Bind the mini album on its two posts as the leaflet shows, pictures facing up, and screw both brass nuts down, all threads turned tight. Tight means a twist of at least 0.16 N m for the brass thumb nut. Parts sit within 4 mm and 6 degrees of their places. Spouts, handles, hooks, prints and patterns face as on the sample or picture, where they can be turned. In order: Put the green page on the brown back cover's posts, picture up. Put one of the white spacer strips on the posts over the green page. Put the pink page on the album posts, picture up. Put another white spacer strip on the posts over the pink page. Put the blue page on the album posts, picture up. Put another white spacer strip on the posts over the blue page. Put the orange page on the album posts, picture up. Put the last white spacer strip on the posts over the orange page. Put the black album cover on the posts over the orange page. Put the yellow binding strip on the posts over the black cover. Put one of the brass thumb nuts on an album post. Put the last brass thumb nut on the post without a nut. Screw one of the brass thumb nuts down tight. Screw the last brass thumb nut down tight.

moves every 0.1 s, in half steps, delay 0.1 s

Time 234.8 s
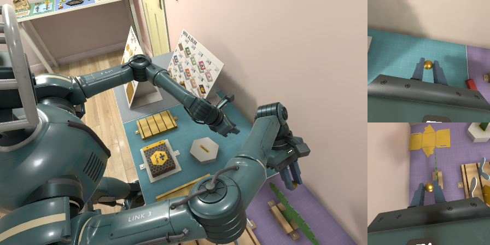C549 R564641307532577445414500449022e503586276 L536655372564575520530500405022e447605413

B439513499
B443512499
B451510499
B461508499
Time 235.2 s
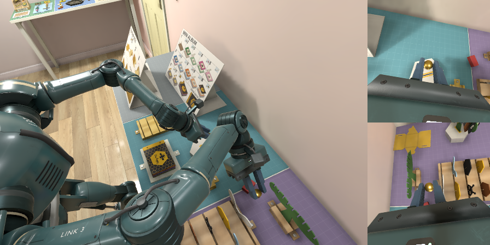C549 R538641301532577445414500449022e477586271 L510655366564574520530500404022e422605408

B473506500
B487503500
hold
hold
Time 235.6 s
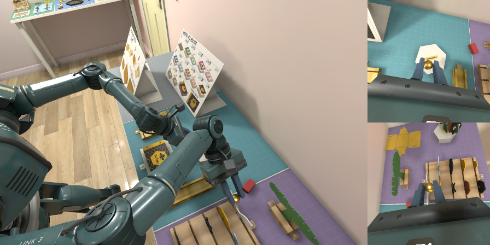C549 R525640299532577445414500450022e465586268 L498654364564574520529500404022e409605405

R500502500
hold
hold
hold
